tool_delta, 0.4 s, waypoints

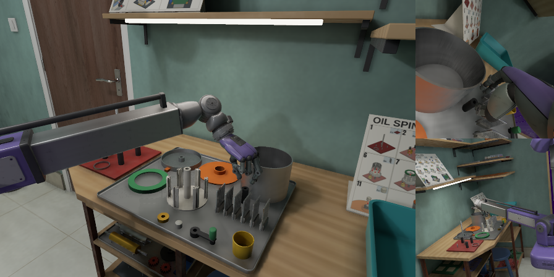R 124 390 632, 11 99 -9, 80 -14 -59, 31, tips 15 24 122, 24 71 123, 6 71 123, -9 31 78, -19 32 70. Base. Camera 484, 1 39 92, 100 -3 0

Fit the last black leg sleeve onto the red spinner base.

R499494545500501500499t500500500i500501500m500500499r500500500l501500500 B500500500
